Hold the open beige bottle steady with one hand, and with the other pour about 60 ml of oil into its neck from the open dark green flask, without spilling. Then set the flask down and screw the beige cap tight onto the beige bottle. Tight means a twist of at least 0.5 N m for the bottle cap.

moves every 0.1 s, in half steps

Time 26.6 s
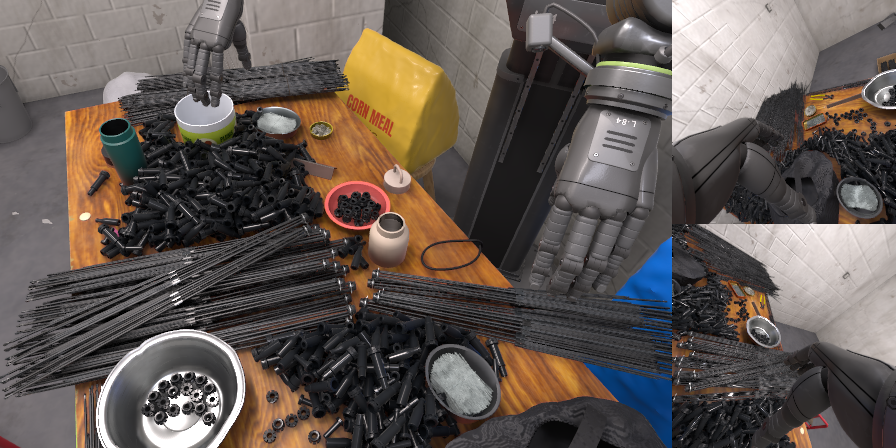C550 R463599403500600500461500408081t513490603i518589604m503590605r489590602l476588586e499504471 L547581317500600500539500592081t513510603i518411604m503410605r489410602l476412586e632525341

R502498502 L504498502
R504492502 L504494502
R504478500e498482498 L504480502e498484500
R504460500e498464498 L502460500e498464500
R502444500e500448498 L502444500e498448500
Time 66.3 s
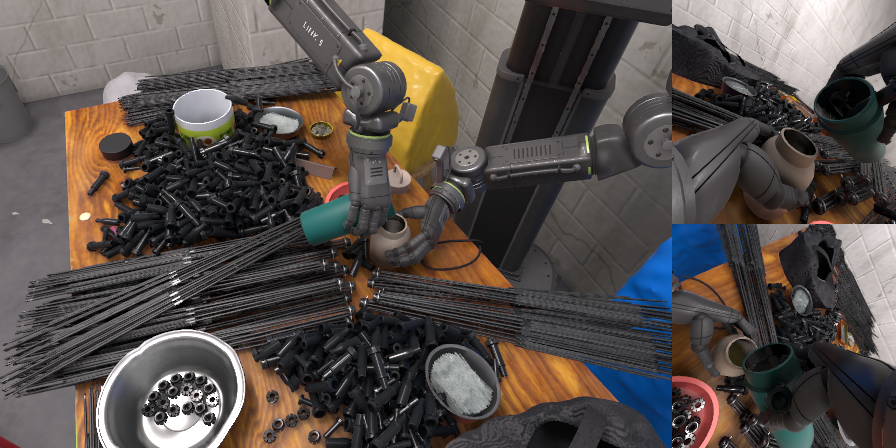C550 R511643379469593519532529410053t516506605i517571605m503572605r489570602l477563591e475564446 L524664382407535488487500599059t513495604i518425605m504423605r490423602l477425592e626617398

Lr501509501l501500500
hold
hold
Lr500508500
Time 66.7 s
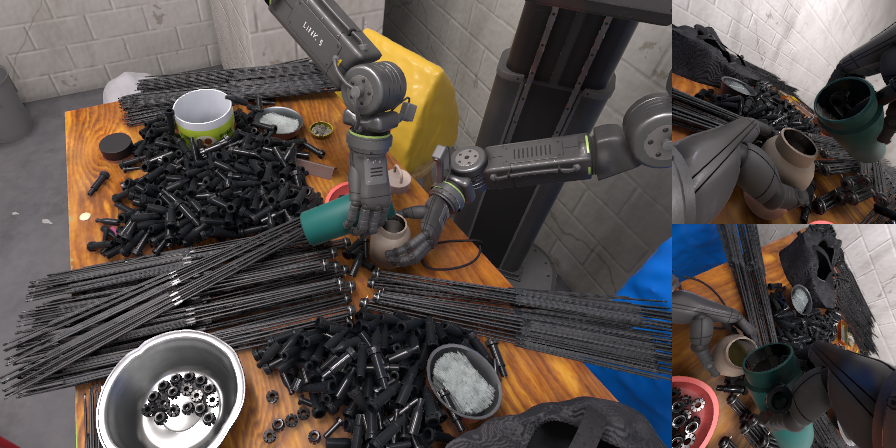C550 R511643380469593519532529410053t516506605i517571605m503572605r489570602l477563591e475564446 L524664382407535488487500599059t513495604i518425605m504423605r490423602l478425592e626617398

hold
hold
hold
hold
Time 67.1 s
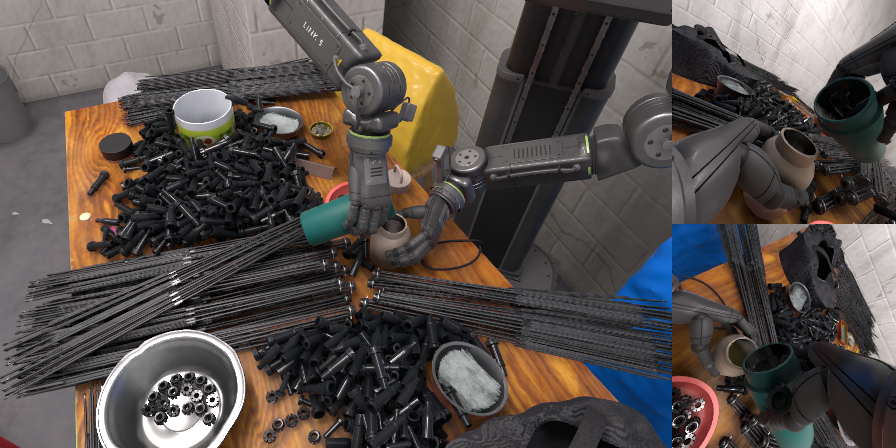C550 R511643379469593519532529410053t516506605i517571605m503572605r489570602l477563591e475564446 L524664382407535488487500599059t513495604i518425605m504423605r490423602l478425592e626617398

hold
hold
hold
hold
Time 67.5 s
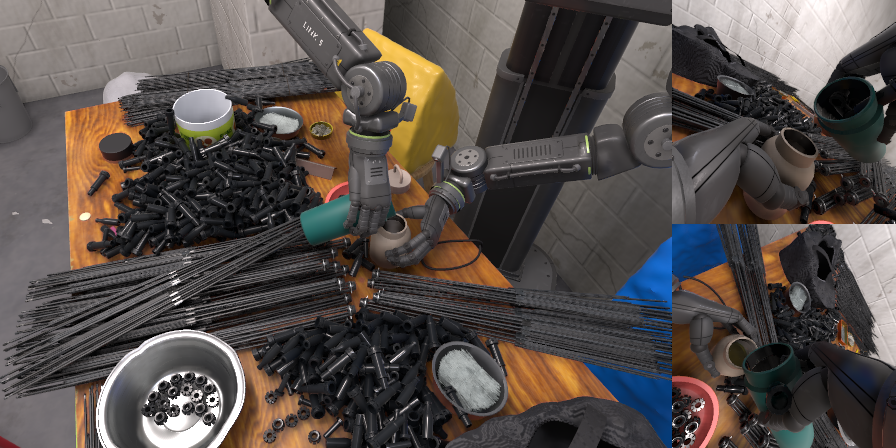C550 R511643379469593519532529410053t516506605i517571605m503572605r489570602l477563591e475564446 L524664382407535488487500599059t513495604i518425605m504423605r490423602l478425592e626617398

hold
hold
hold
hold
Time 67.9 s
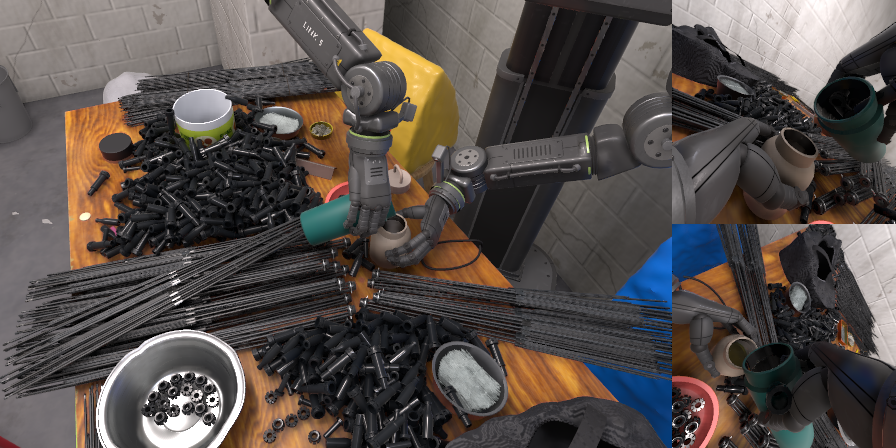C550 R511643379469593519532529410053t516506605i517571605m503572605r489570602l477563591e475564446 L524664382407535488487500599059t513495604i518425605m504423605r490423602l478425592e626617398

hold
hold
hold
hold
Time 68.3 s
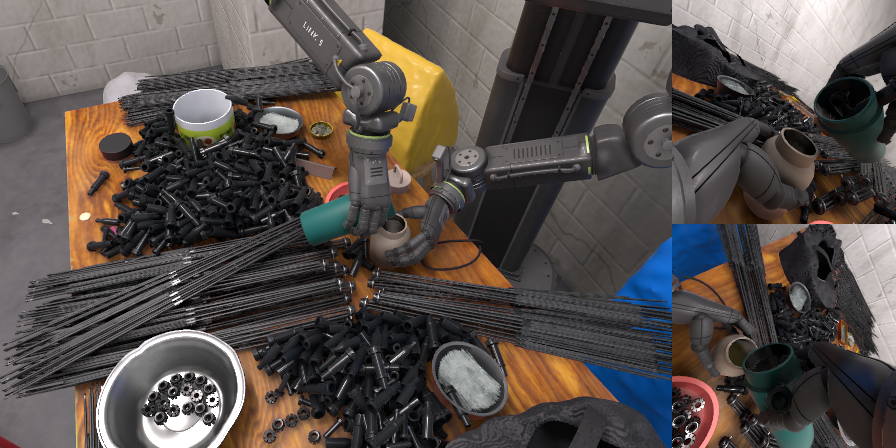C550 R511643380469593519532529410053t516506605i517571605m503572605r489570602l477563591e475564446 L524664382407535488487500599059t513495604i518425605m504423605r490423602l478425592e626617398

hold
hold
hold
hold
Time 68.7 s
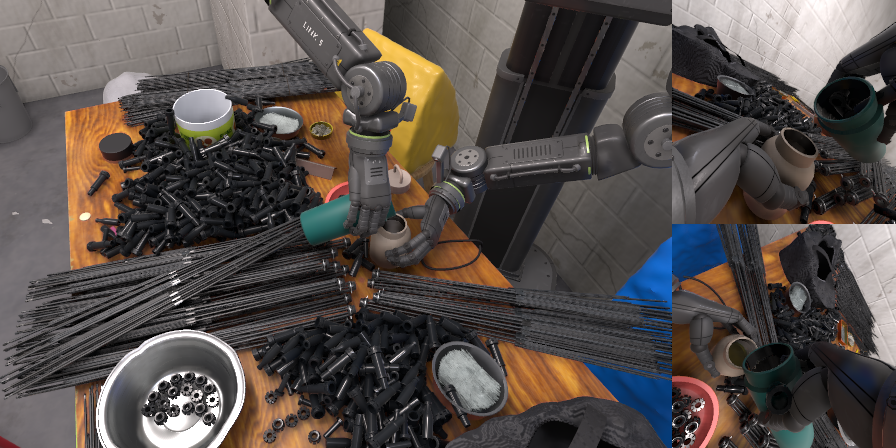C550 R511643379469593519532529410053t516506605i517571605m503572605r489570602l477563591e475564446 L524664382407535488487500599059t513495604i518425605m504423605r490423602l478425592e626617398

hold
hold
hold
hold
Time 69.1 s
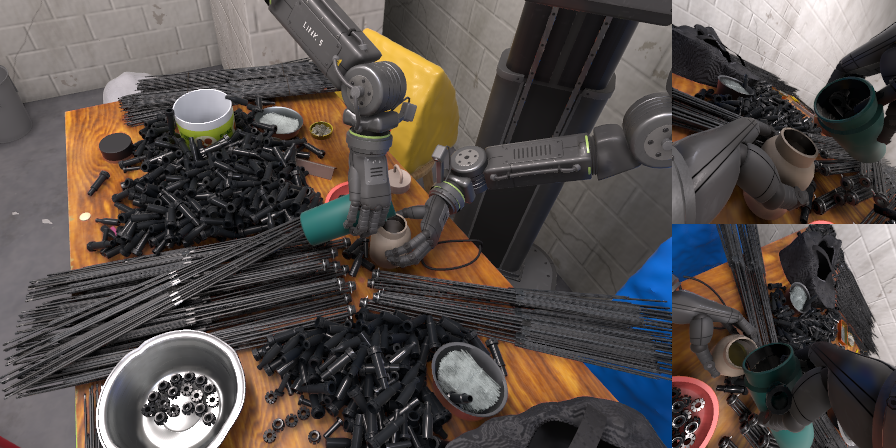C550 R511643380469593519532529410053t516506605i517571605m503572605r489570602l477563591e475564446 L524664382407535488487500599059t513495604i518425605m504423605r490423602l478425592e626617398

hold
Lt502453485r502509500l499500500
hold
hold
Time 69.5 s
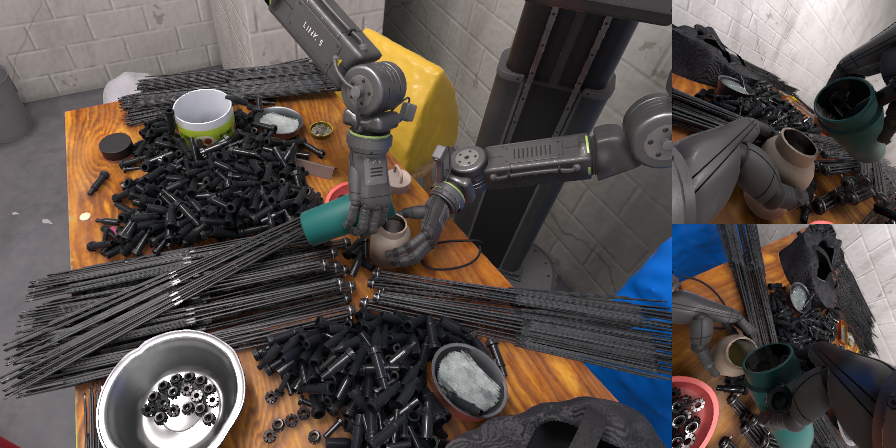C550 R511643379469593519532529410053t516506605i517571605m503572605r489570602l477563591e475564446 L524664382407535488487500599059t513495604i518425605m504423605r490423602l477425592e626617398

hold
hold
hold
hold
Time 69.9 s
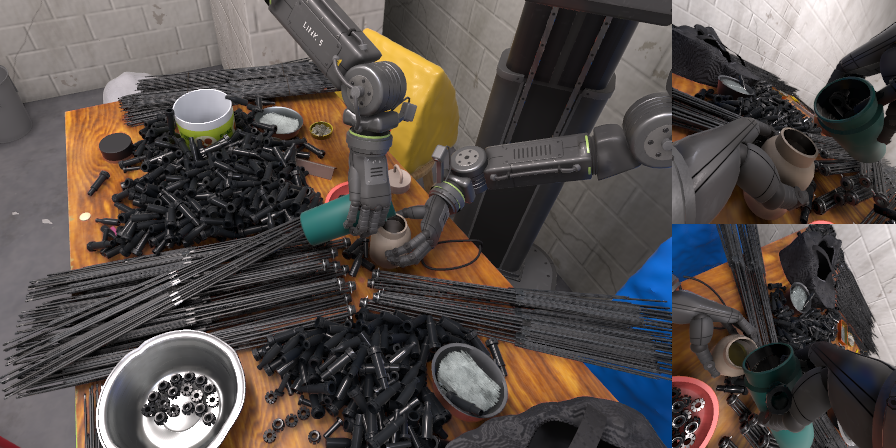C550 R511643379469593519532529410053t516506605i517571605m503572605r489570602l477563591e475564446 L524664382407535488487500599059t513495604i518425605m504423605r490423602l477425592e626617398

hold
hold
hold
hold
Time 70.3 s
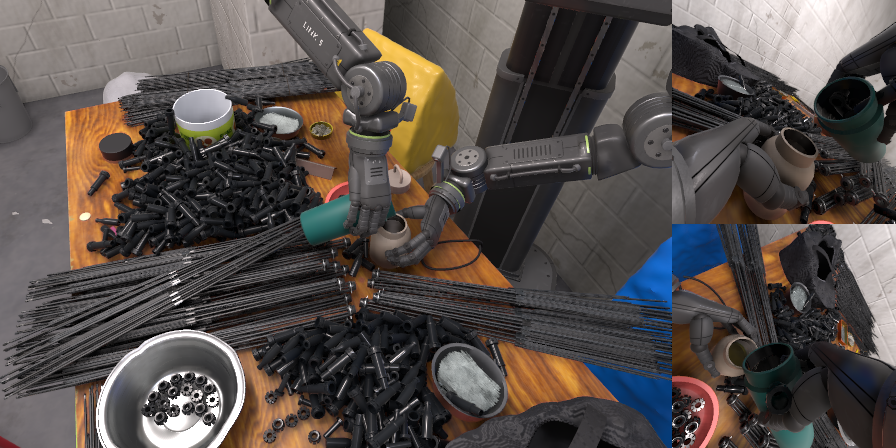C550 R511643379469593519532529410053t516506605i517571605m503572605r489570602l477563591e475564446 L524664382407535488487500599059t513495604i518425605m504423605r490423602l477425592e626617398

hold
hold
hold
hold
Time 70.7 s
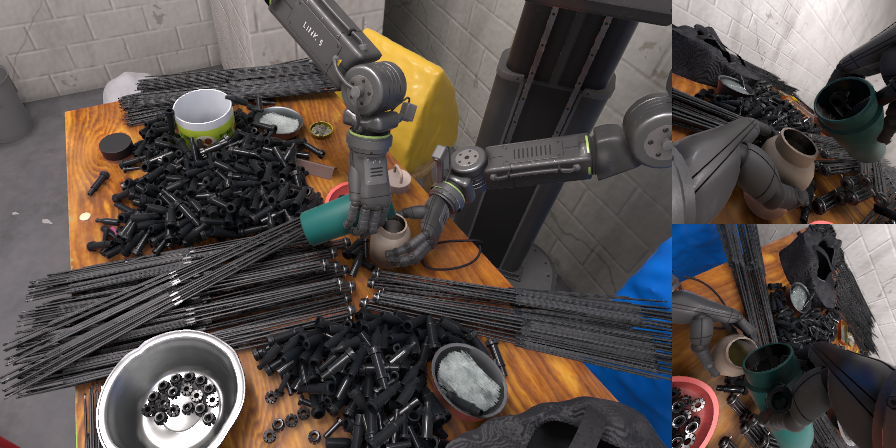C550 R511643379469593519532529410053t516506605i517571605m503572605r489570602l477563591e475564446 L524664382407535488487500599059t513495604i518425605m504423605r490423602l477425592e626617398

hold
hold
hold
Lr500508500l501500500
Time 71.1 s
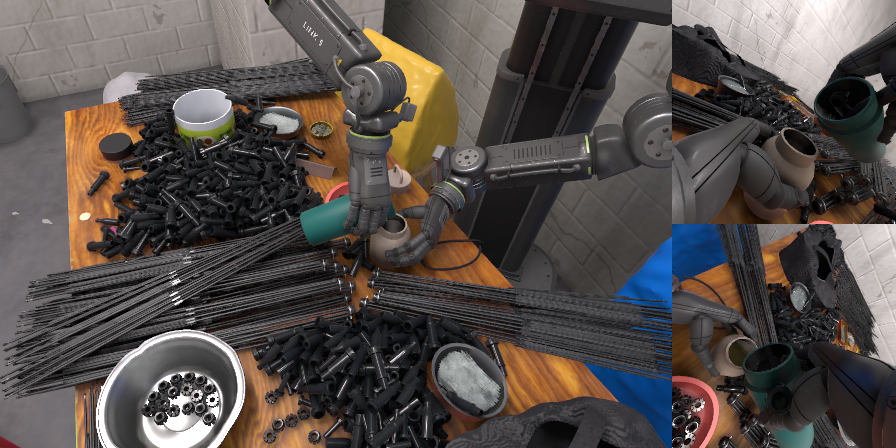C550 R511643379469593519532529410053t516506605i517571605m503572605r489570602l477563591e475564446 L524664382407535488487500599059t513495604i518425605m504423605r490423602l477425592e626617398

hold
hold
hold
hold
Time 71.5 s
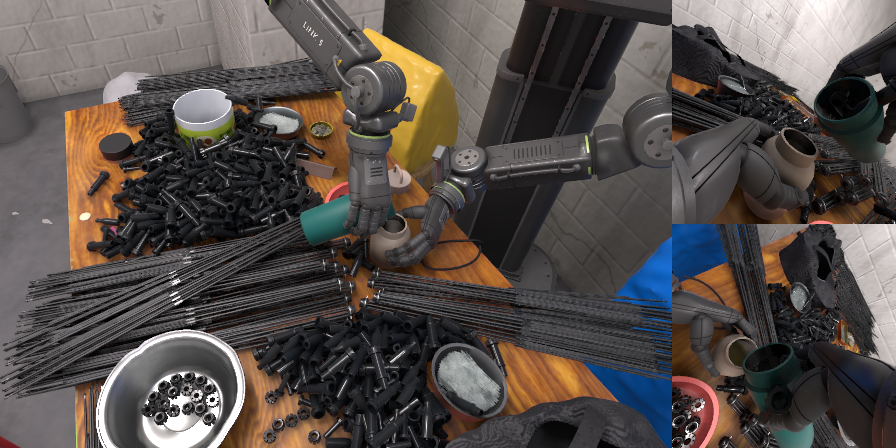C550 R511643379469593519532529410053t516506605i517571605m503572605r489570602l477563591e475564446 L524664382407535488487500599059t513495604i518425605m504423605r490423602l478425592e626617398

hold
hold
hold
hold
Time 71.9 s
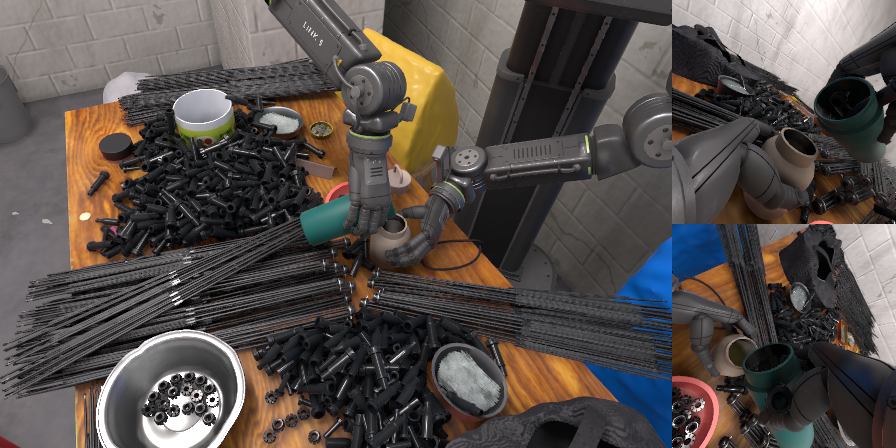C550 R511643379469593519532529410053t516506605i517571605m503572605r489570602l477563591e475564446 L524664382407535488487500599059t513495604i518425605m504423605r490423602l478425592e626617398

hold
hold
hold
hold
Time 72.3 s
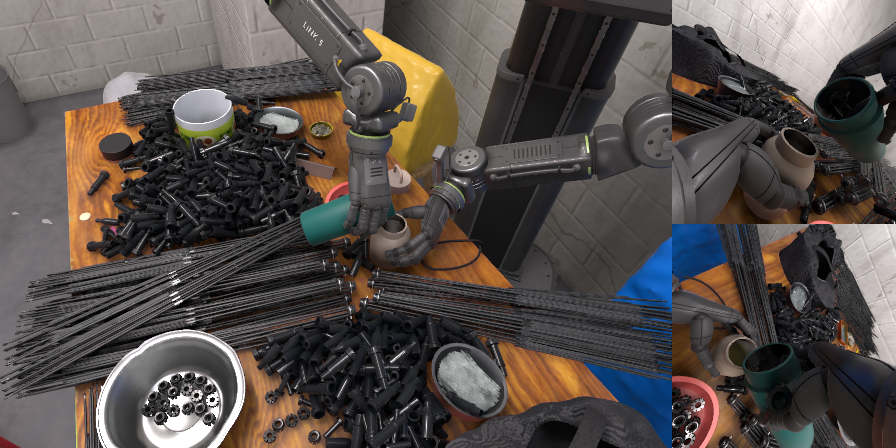C550 R511643379469593519532529410053t516506605i517571605m503572605r489570602l477563591e475564446 L524664382407535488487500599059t513495604i518425605m504423605r490423602l478425592e626617398

hold
hold
hold
hold
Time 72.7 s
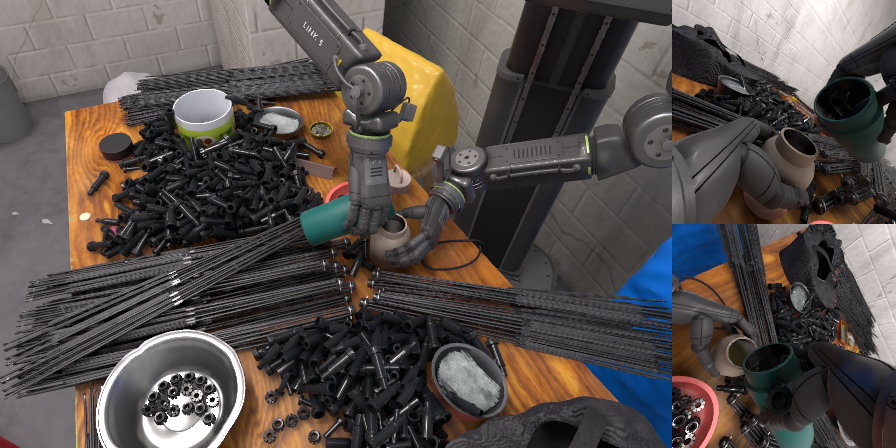C550 R511643379469593519532529410053t516506605i517571605m503572605r489570602l477563591e475564446 L524664382407535488487500599059t513495604i518425605m504423605r490423602l478425592e626617398

hold
hold
hold
hold
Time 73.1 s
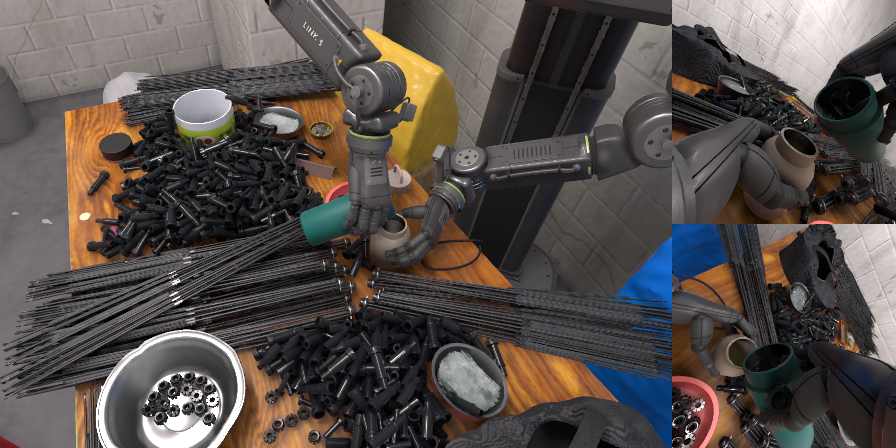C550 R511643379469593519532529410053t516506605i517571605m503572605r489570602l477563591e475564446 L524664382407535488487500599059t513495604i518425605m504423605r490423602l478425592e626617398

hold
hold
hold
hold
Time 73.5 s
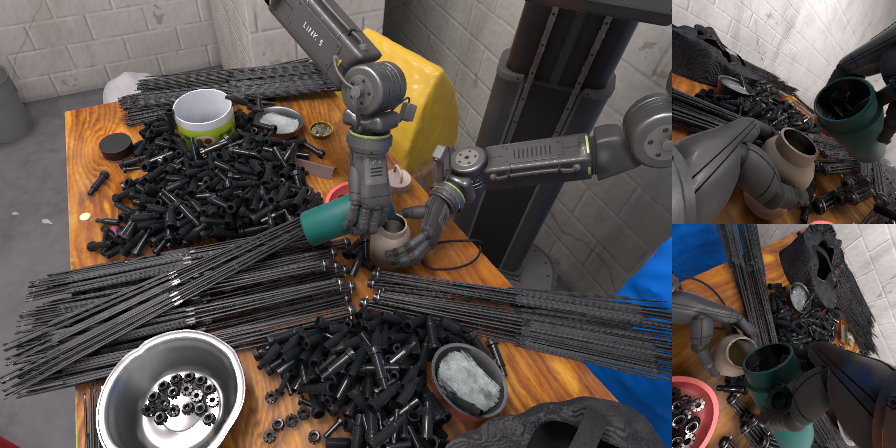C550 R511643379469593519532529410053t516506605i517571605m503572605r489570602l477563591e475564446 L524664382407535488487500599059t513495604i518425605m504423605r490423602l478425592e626617398

hold
hold
hold
hold
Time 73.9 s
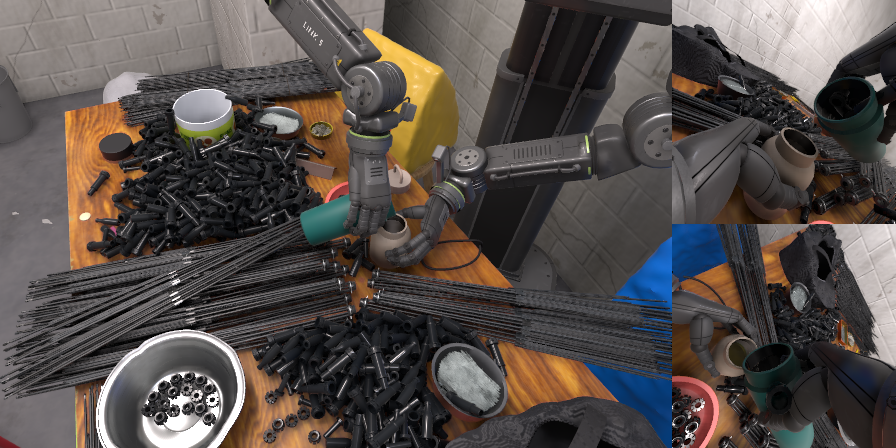C550 R511643379469593519532529410053t516506605i517571605m503572605r489570602l477563591e475564446 L524664382407535488487500599059t513495604i518425605m504423605r490423602l478425592e626617398

hold
hold
R496488516496506494500
R489476532490512488500 Lt503452485m501516498r501509500l499500500
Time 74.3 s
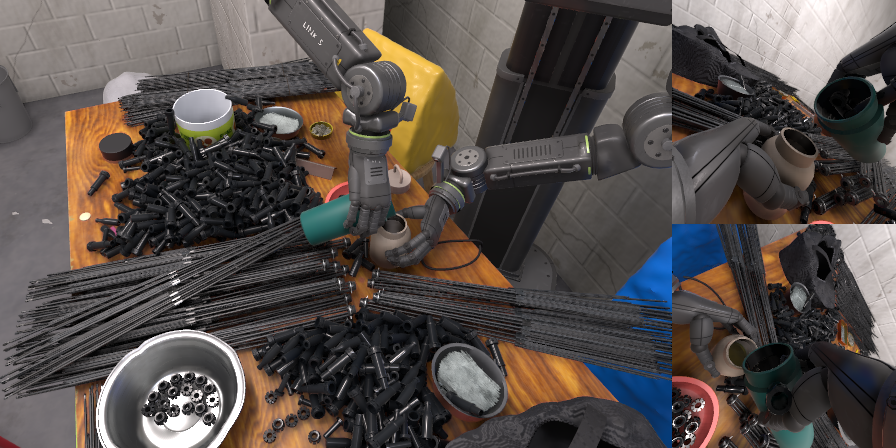C550 R511643380470593519531529409053t516506605i517571605m503572605r489570602l477563591e475564447 L524664382407535488487500599059t513495604i518425605m504423605r490423602l478425592e626617398

R481464551485518480500
R476458563479522473500
R472454569477524469500
R472454573477526467500
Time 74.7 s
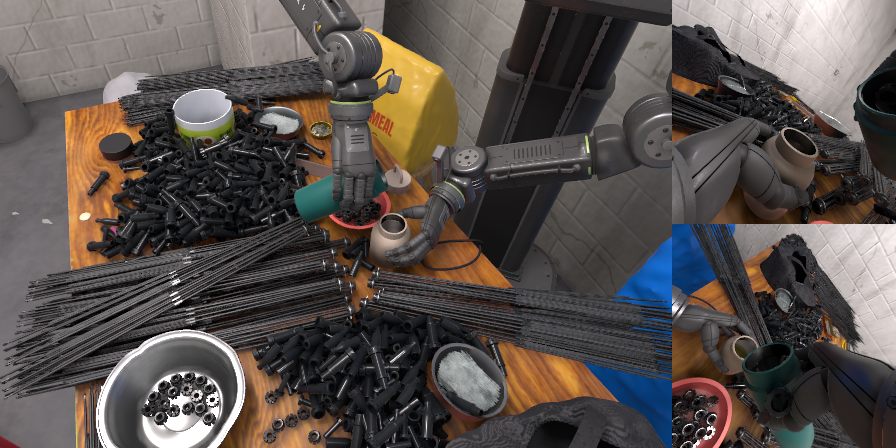C550 R507637389486598511523514404053t516506605i517571605m503572605r489570602l477563591e474555464 L524664382407535488487500599059t513495604i518425605m504423605r490423602l477425592e626617398

R470452573477526467500
R472454573477528467500
R472456575479526467500
R474460577479526465500
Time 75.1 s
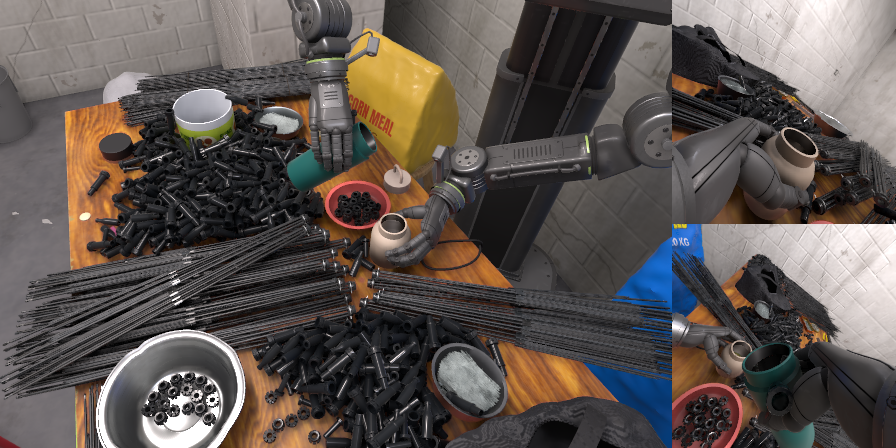C550 R503629401506600498509497400053t516506605i517571605m503572605r489570602l477563591e479541482 L524664382407535488487500599059t513495604i518425605m504423605r490423602l477425592e627617398

R476464581481524463500
R480470585483522462500
R484480590487518460500
R489490592489512458500
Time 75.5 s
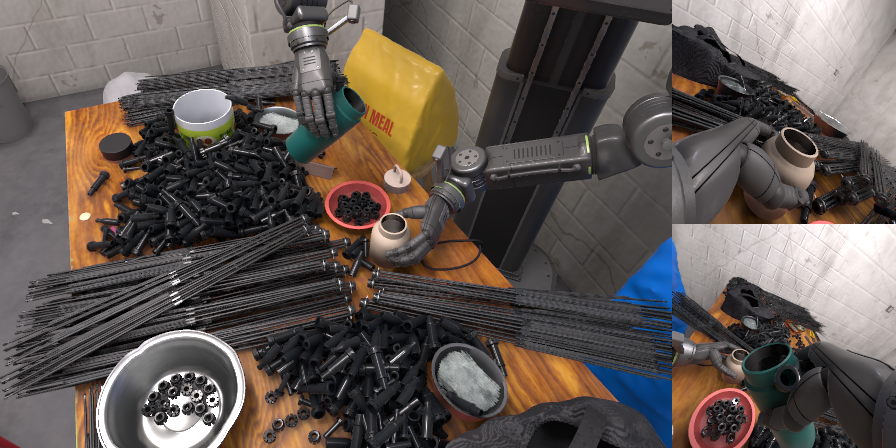C550 R500624415527595485493486401053t516506604i517571605m503572605r489570602l477563591e486528491 L524664382407535488487500599059t513495604i518425605m504423605r490423602l477425592e626617398

R495502594493506456500
R503514594499500454500
R511526594503494454500
R518536591507488454500 Li498526496l501499500
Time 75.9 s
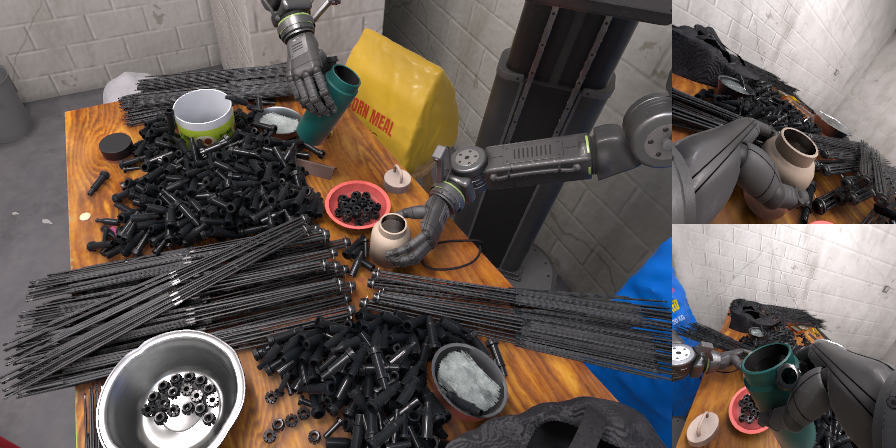C550 R500626431551584482488486402053t515506604i517571605m503572605r489570602l477563591e484524486 L524664382407535488487500599059t513495604i518425605m504423605r490423602l477425592e626617398

R522542589507484454500
R524546587509484454500
R524554581509484458500 Li499526497l499503501
R522562573509484462500
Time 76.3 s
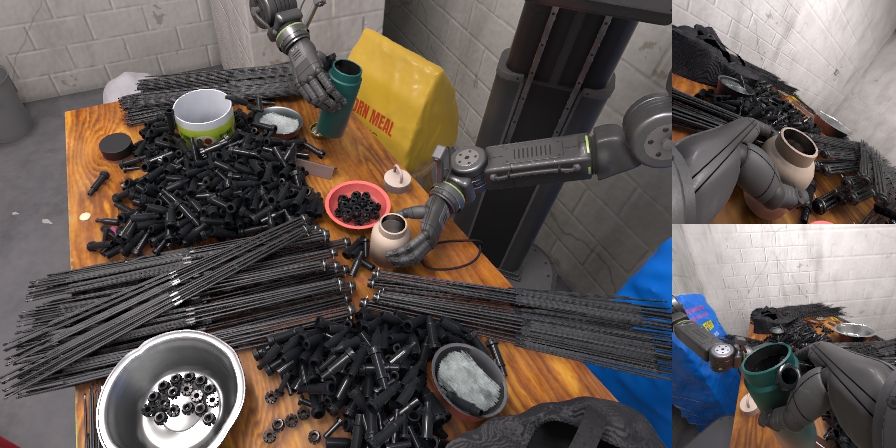C550 R504633446573568490494492400053t515506604i517571605m503572605r489570602l477563591e480535482 L524664382407535488487500599059t513495604i517425605m504423605r490423602l478425591e627617398

R518570557507488472500
R513572536504492482500
R510564518
R506552508 Lt502452485l501501500
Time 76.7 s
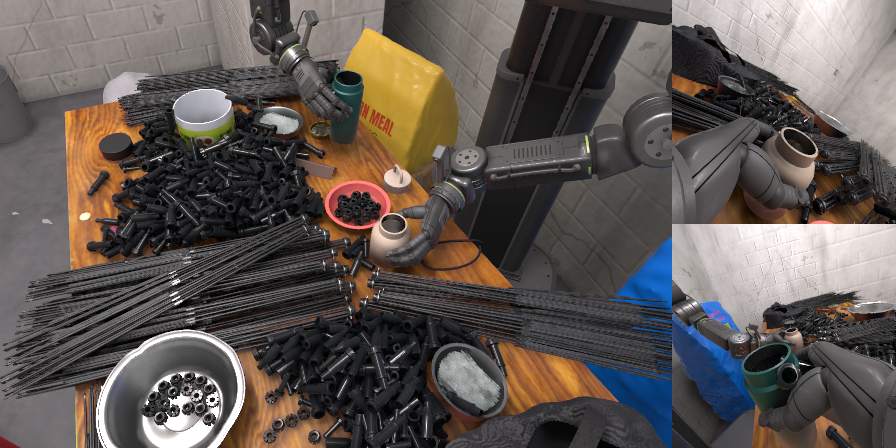C550 R507645454582557496498495400053t515506604i517571605m503572605r489570602l477563591e478551479 L524664382407535488487500599059t513495604i517425605m504423605r490423602l477425592e627617398

R504532502500498500500
hold
hold
Ll501502501
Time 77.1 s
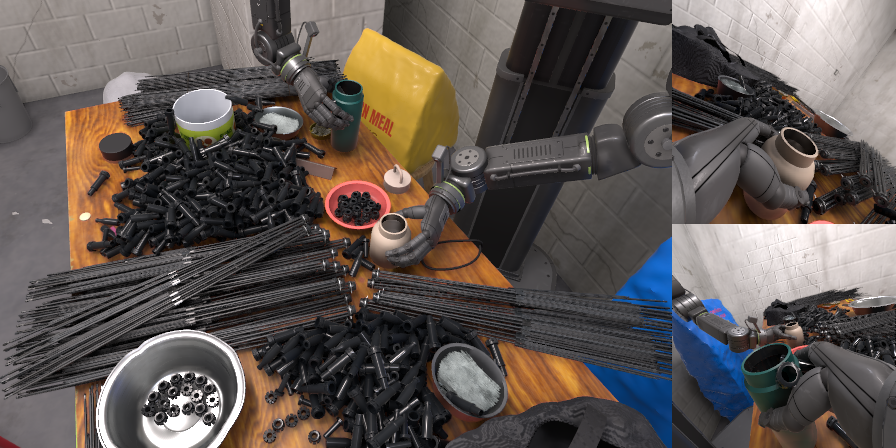C550 R507650454582557497499495400053t515506604i517571605m503572605r489570602l477563591e478555478 L524664382407535488487500599059t513495604i517425605m504423605r490423602l477425592e627617398

hold
hold
hold
hold
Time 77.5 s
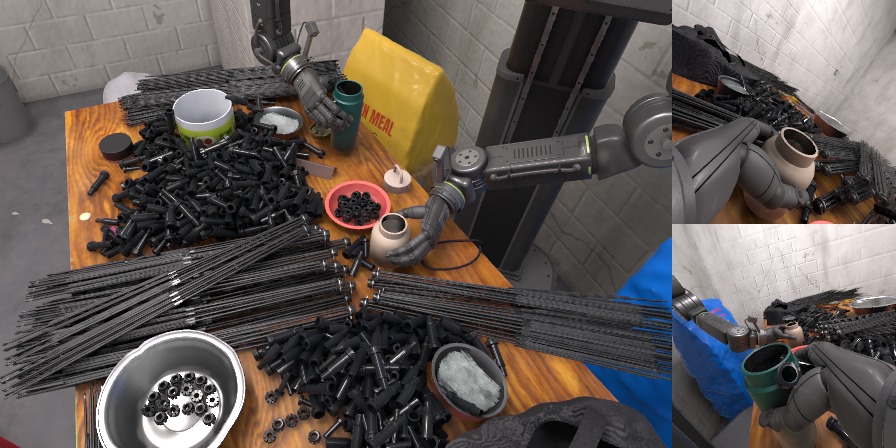C550 R507649454582557497499495400053t515506604i517571605m503572605r489570602l477563591e478555478 L524664382407535488487500599059t513495604i518425605m504423605r490423602l478425592e627617398

hold
R500504500500500498500
R498512500500500496500
R498516500500500496500
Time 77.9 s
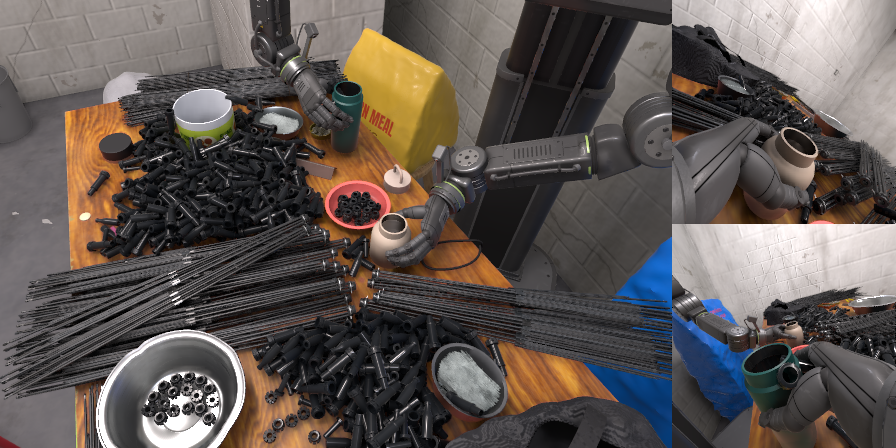C550 R507650454583556497499495400053t515506604i517571605m503572605r489570602l477563591e479557477 L524664382407535488487500599059t513495604i518425605m504423605r490423602l478425592e627617398

R498514502500500496500
R498512502500500496500
R498508500
R500504500 Lt501452485m500516498l501501500
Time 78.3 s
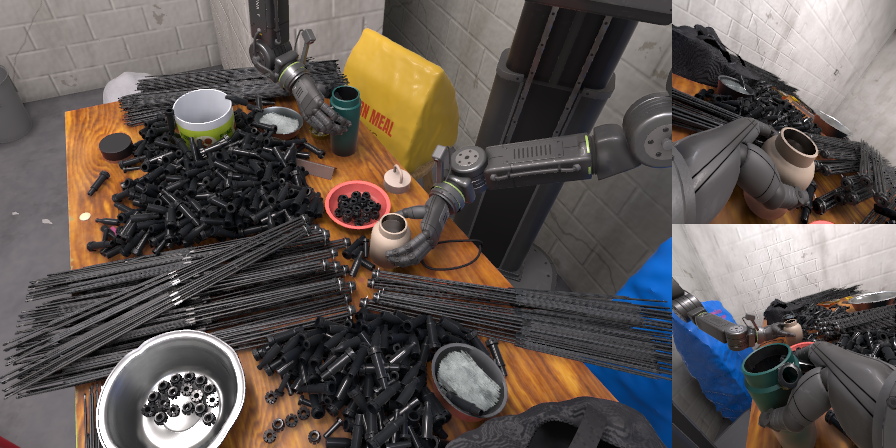C550 R506653455584554497499495400052t515506604i517571605m503572605r489570602l477563591e479560477 L524664382407535488487500599059t513495604i518425605m504423605r490423602l478425592e627617398

hold
hold
hold
hold
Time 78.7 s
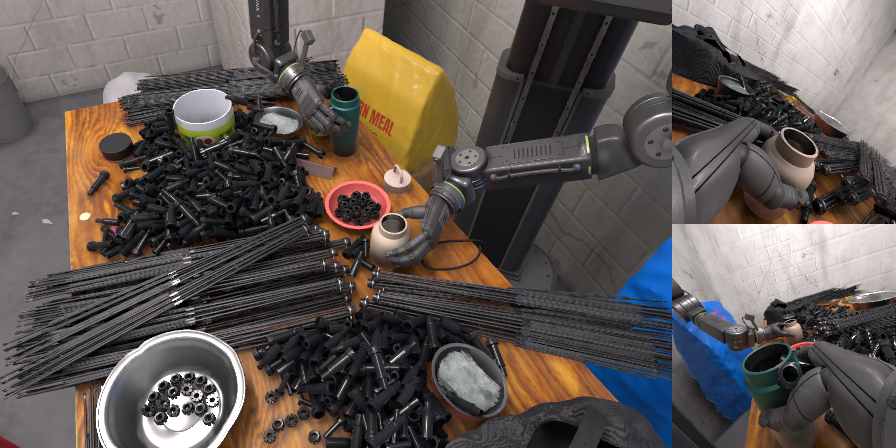C550 R506653454584554497499495400052t515506604i517571605m503572605r489570602l477563591e479561477 L524664382407535488487500599059t513495604i517425605m504423605r490423602l478425591e626617398

R504502500t503550481i500471493m501481496l500499500
Rt501540491i500478498m501488499r500499501l500504500
Rt498511502i499499502m500504501r500510502l499514499
Rt497487500i499515500m500516500r500515500l499523495
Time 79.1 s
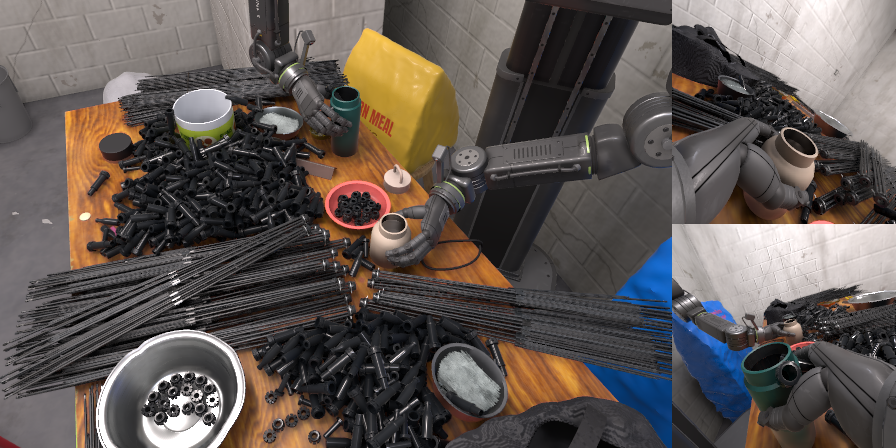C550 R506653454584554497499495400054t516507605i519573606m503573606r489573603l477568592e479561477 L524664382407535488487500599059t513495604i517425605m504423605r490423602l478425591e626617398

Rt497482498i499514499m500517499r500514499l500518495
Rt496480495i499515496m500515498r500512498
Rt499490497i500510496m500506499
Rt500497499i500504498m500501500
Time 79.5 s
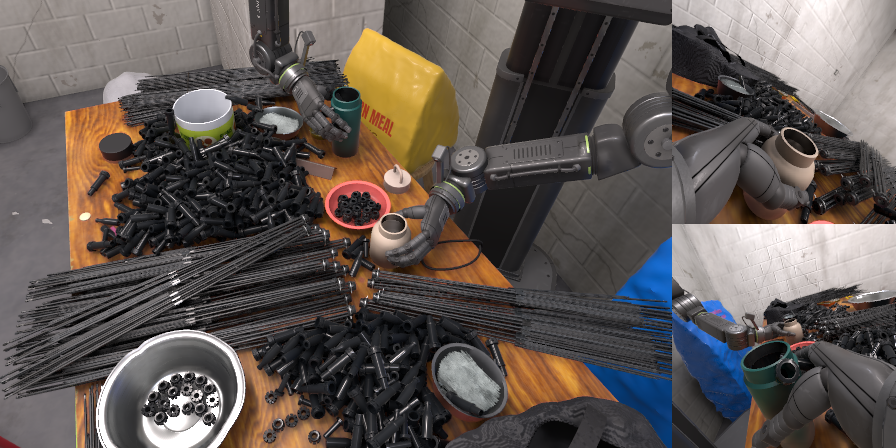C550 R506654454584554497499496400081t512488603i517589604m503591605r489589602l477585587e479561477 L524664382407535488487500599059t513495604i517425605m504423605r490423602l478425591e627617398

Rt500501501i500501500r500501500
hold
hold
hold
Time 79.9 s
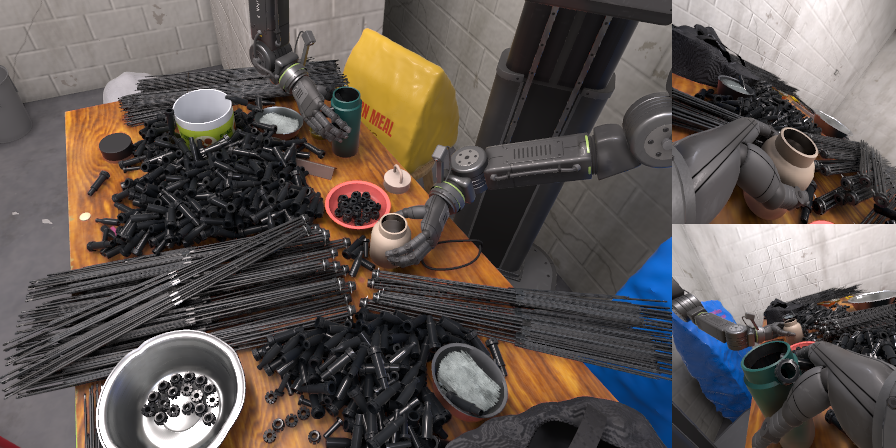C550 R506654454584554497499496400081t512489603i517589604m503590605r489590602l477586587e479561477 L524664382407535488487500599059t513495604i517425605m504423605r490423602l478425591e627617398

hold
hold
hold
hold
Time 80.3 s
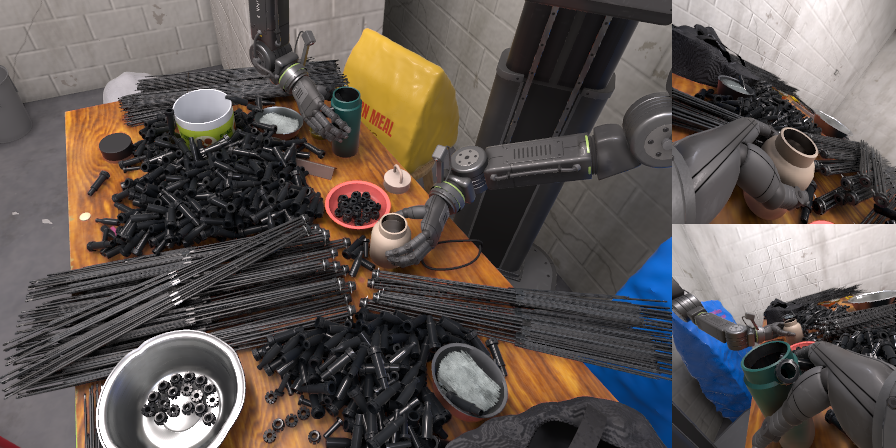C550 R506654454584554497499496400081t512489603i517589604m503590605r489590602l477586587e479561477 L524664382407535488487500599059t513495604i517425605m504423605r490423602l478425591e627617398

hold
hold
hold
hold
